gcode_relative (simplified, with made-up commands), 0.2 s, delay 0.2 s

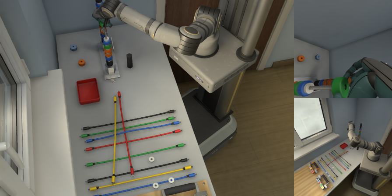R 391 -293 329, -32 -9 -94, 27 -96 0, 18, tips 13 17 91, 14 59 92, 6 37 55. Base. Camera 915 683 1344, -35 -45 -82, -79 61 0

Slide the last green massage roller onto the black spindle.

G91 G1 X0.8 Y0.7 Z-0.6 A2.4 B-9.0 C-0.2 S15.3
M100 (thumb) 0.1 -1.0 0.1
M100 (index) 0.5 0.9 0.6
M100 (middle) 0.0 -1.0 1.1
